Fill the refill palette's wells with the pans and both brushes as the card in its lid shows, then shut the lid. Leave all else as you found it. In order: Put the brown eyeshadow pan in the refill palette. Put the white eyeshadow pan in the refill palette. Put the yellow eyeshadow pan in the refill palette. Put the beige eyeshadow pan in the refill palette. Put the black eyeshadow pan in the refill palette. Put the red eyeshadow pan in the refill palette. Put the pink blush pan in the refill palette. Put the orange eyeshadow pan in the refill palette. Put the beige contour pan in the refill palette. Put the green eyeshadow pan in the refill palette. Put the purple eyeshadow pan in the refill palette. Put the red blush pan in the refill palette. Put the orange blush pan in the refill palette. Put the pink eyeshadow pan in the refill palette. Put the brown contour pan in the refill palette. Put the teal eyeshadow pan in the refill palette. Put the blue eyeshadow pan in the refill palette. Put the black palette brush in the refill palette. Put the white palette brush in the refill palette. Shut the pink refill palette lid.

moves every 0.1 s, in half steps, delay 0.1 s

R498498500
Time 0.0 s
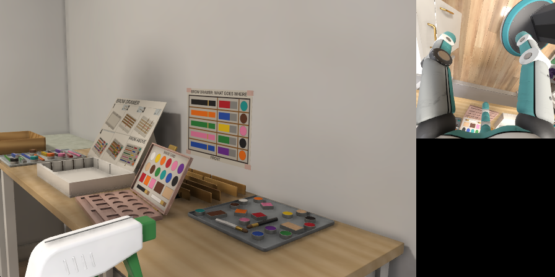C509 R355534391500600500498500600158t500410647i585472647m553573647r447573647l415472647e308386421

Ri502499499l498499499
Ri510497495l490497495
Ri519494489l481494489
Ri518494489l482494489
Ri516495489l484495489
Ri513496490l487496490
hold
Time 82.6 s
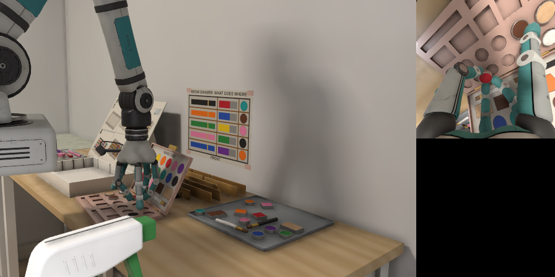C509 R455578497500600499586500551024t500480646i598469641m512516647r488516646l402468641e429422464

R499506512502502500500
hold
R500498498502500500500
hold
hold
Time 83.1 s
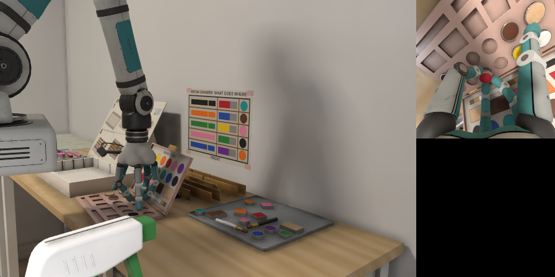C509 R455580500500600500587500550024t500480646i598469641m512516647r488516646l402468641e430424467

hold
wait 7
R500506496
R500512496t500504498i503499498m498497498r501498499l497499498
R500512498t500501500i501500499m499499500r500499500l499500499
R500508498t500499500i501500500m500501500r500501500l499500500
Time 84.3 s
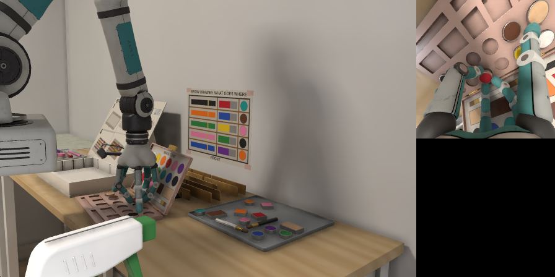C509 R455581500500600500587500550024t500480646i598469641m512516647r488516646l402468641e431425468

Rm501501500r500501500
Rt500499500r499501500
Rt500499500m501501500r499501500
Rt500497500m502503500r498503500
R498496498t500496500i499500500m503504500l501500500
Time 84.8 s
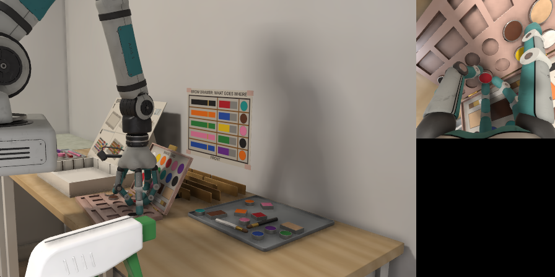C509 R455582500500600500587500550027t500478646i598469641m513517647r487517646l402468641e432425469

R498494498t500496500i499500501l501500501
R500494498t500499500i506498496l494498496
Ri511496492m500501500l489497492
Ri511496491l489496491
Ri508497493m499500500l492497493
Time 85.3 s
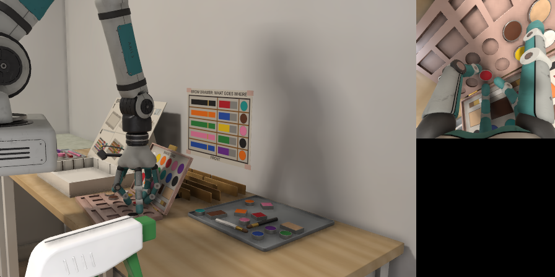C509 R455582500500600500587500550034t500475646i603467638m515520647r486520646l397467638e431425469

R498496498l493498494
R498486498l494498494
R501478494500498500500t500498500i504499497m501501500r499502500l496499496
R509476473500492500500l497499497
R519478448500484500500i504499496l498499498
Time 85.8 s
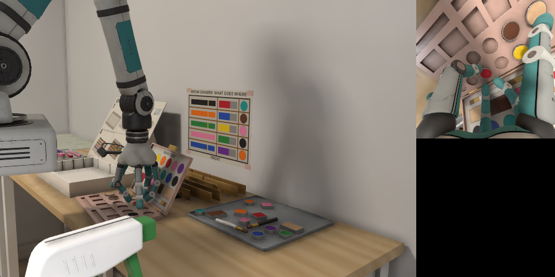C509 R455579500500600500586500551034t500475646i608465634m515521647r485520646l390464632e430423467

R534478421500474500500i503499497r499501500
R550480400500466500500l496499496
R562486393500466500500
R574492399500472498500
R589496414498478498500
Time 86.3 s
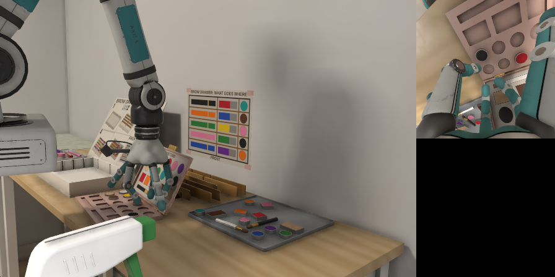C509 R466574478499600501571500571038t500473646i612464630m516522647r484522646l390464632e433419452

R601500429498484500500
R613500450
R621500475498502498500
R622500504498512498500
R620498529498522498500
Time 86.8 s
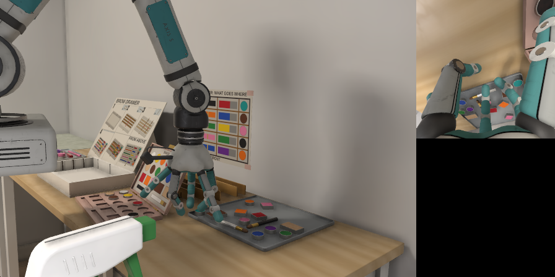C509 R495574462499600501562499578038t500473646i613464629m516522647r484522647l390464632e446423444

R612498551498532498500
R604498564498540498500
R595500577500548500500
R586502587502554500500
R578508592500560498500
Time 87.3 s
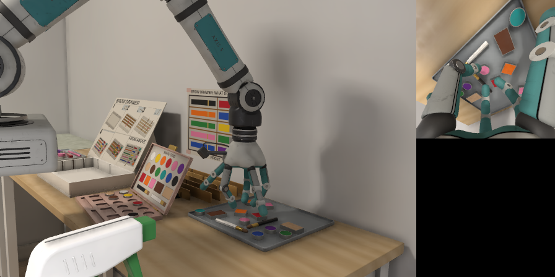C509 R525574476499600500585501553038t500473646i613464629m516522647r484522647l390464632e461437451

R568512591500562498500
R551516579502554498500
R534518562502542498500
R520514540502528498500
R512508523500516498500
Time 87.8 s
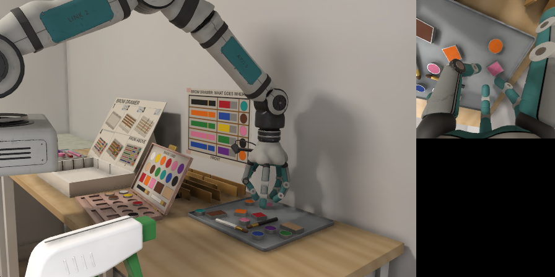C509 R542578499499600500600501505038t500473646i613464629m516522647r484522647l390464632e469454462

R505502511500508498500
hold
hold
hold
hold
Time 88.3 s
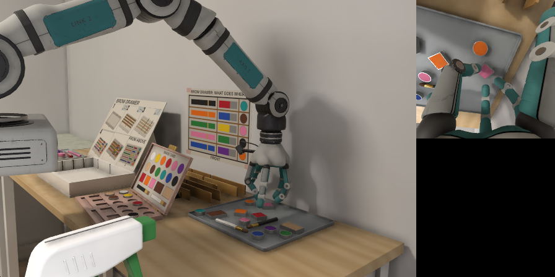C509 R544579503500600500600500497038t500473646i613464629m516522647r484522647l390464632e470457464

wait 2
R500512496
R498524496500502500500
R498522496
R500510498t500501500m499499500r501499500l497499497
R500504498t500505500m497496500r503496500
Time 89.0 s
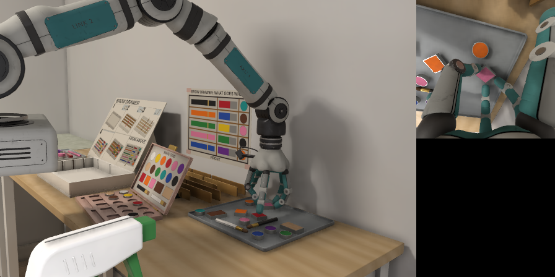C509 R544583502500600500600500496038t500473646i613464629m516522647r484522647l390464632e471460465

R498502498502500500500
Rt500505500m497496500r503496500
Rt500501499m499499499r500499499l498499498
Rt500504498i497501502m498497498r502498498l499500499
R498498498t500505497i494502505m497496497r502497498l503501502
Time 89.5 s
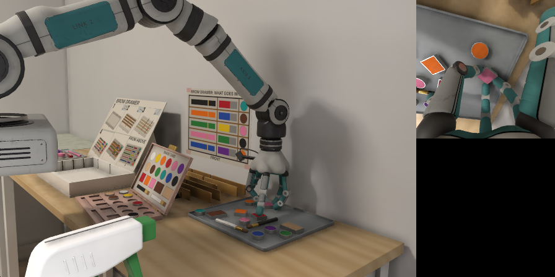C509 R544584502500600501600500496030t500477647i613464629m514519647r486519647l389464631e471460465

R500486498l505501504
R499472494500498500500i494502505m497496498r502497499l505501504
R486468477500486500500i494502505m498495498l503501502
R472470453500472500500i494502505r501499500
R459470426500456500500i494502504r501500500
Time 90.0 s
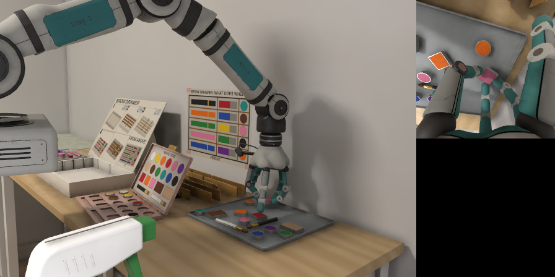C509 R544581502500600501600500498027t500479646i606466635m513519646r488516645l397466638e470456463

R443470406500444500500i493502504m497495498l498499499
R429476399500438500500
R421486402500440500500t500503499i494502503
R414494411498444500500
R405498421498450502500
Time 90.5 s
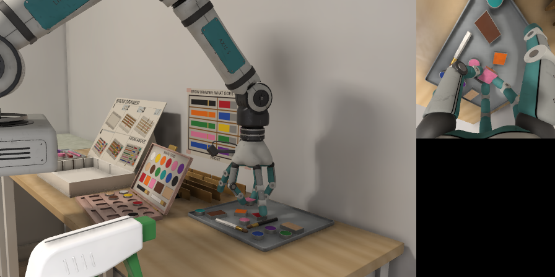C509 R529574479501600501589499545027t500479645i597469641m513518646r488516645l399467639e461437451

R393500438498456502500
R384500457500464500500
R377498482500472500500r502500499l501500501
R377498504498478502500
R379498525498488502500
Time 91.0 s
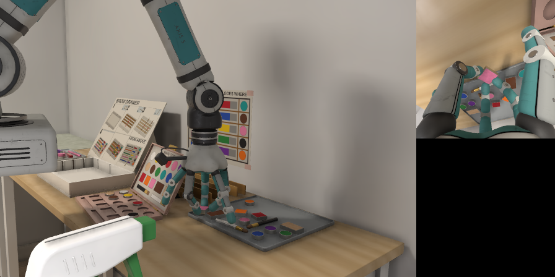C509 R496574463501600501561499579026t500479646i594470642m513518646r488516645l398467638e447424444

R384498539500496502500l500501500
R387498552502504502500
R390500560502510502500
R395500566500518500500
R397502571500524502500
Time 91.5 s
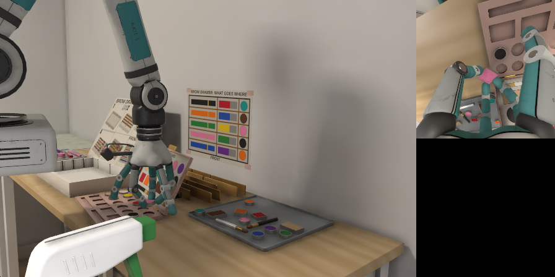C509 R464574475501600500559499581026t500479646i594470642m513518646r489516645l401468641e432418451

R401508571502532502500
R407516568502538502500t500504498m498494497l497498498
R424518559502536502500
R441518547504532502500
R461516530504522502500r500500501
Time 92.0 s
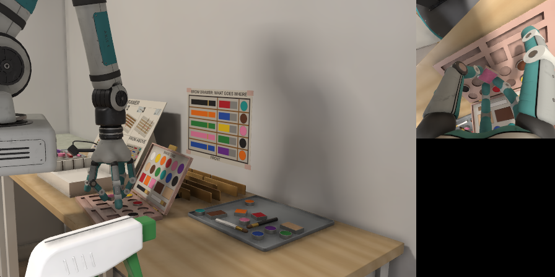C509 R439577493501600499580500560027t500478646i594470642m514518646r489516645l400467640e421419463

R476512520502514502500
hold
R498500502m496495498r500498499
hold
hold
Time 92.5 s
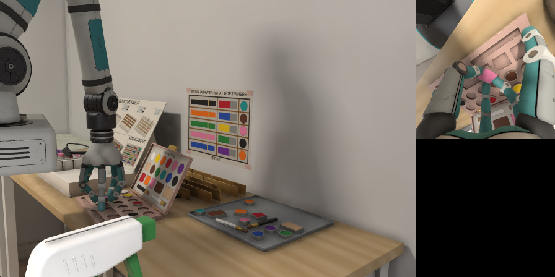C509 R432580498500600500586500550027t500478646i594470642m514518646r489516646l399467639e419421468

hold
hold
Rm497494497r501501500
hold
hold
